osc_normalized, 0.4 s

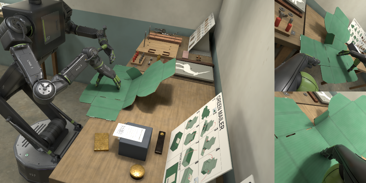R 430 -35 841, -5 -2 -100, 90 42 -5, 96, tips 16 -12 123, 21 106 124, 4 107 126, -12 107 122, -28 104 102. L 304 235 885, -8 -96 -26, -96 1 27, 96, tips 15 12 123, 21 -104 125, 4 -106 125, -13 -107 121, -28 -104 102. Base. Camera 777 -1059 1507, -14 83 -54, 97 23 10

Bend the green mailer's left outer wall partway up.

[0.002, -0.001, -0.001, 0.000, 0.000, 0.000, -1.00, 0.000, 0.000, 0.000, 0.000, 0.000, 0.000, 0.000, 0.001, -0.006, 0.000, 0.000, 0.000, 0.000, 0.000, 0.000, -0.064, 0.006, -0.427, -0.254, -0.002, 0.098, -1.00, 0.000, 0.000, 0.000, 0.000, 0.000, 0.000, 0.000, 0.000, 0.000, 0.000, 0.000, 0.000, 0.000, 0.000, 0.000, 0.000, 0.000, 0.000]
